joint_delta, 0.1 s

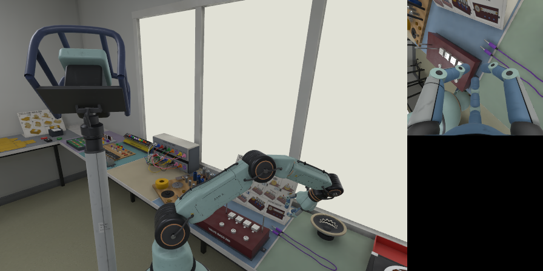R joints 92 54 61 37 88 52, 91 -585 186, 52 27 -81, -74 -33 -58, 25, tips 0 -20 146, 18 10 147, -18 10 146. Torso joints 284. Base. Camera -678 73 857, 92 -26 -31, -26 -96 2

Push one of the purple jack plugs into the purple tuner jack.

R493594427518485488499t500500500i500500500m500500500
